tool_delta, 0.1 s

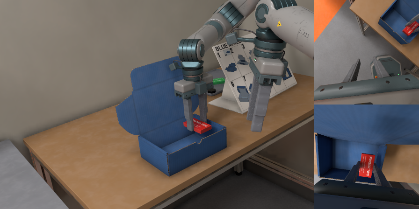R 81 534 1078, 1 100 0, 82 -1 57, 48. L 197 389 774, -17 98 1, 8 0 100, 50. Base. Camera 1402, -4 38 92, 99 10 0

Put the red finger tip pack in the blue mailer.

R502499552502500500490 L500501500500500500500 B500500500
